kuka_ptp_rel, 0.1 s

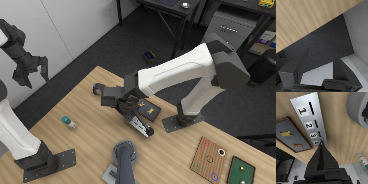R joints 73 -7 128 47 99 41, 131 -64 41, 21 14 -97, -52 85 1, 2. L joints 1 27 75 81 90 -1, 397 295 108, -4 -1 -100, 3 100 -1, 75. Camera -95 -22 631, 50 -17 -85, -32 -95 0

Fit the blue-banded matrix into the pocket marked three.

R: PTP_REL {A1 -0.16, A2 -0.18, A3 -0.57, A4 0.77, A5 -0.18, A6 0.00}
R: GRIP(0.0)
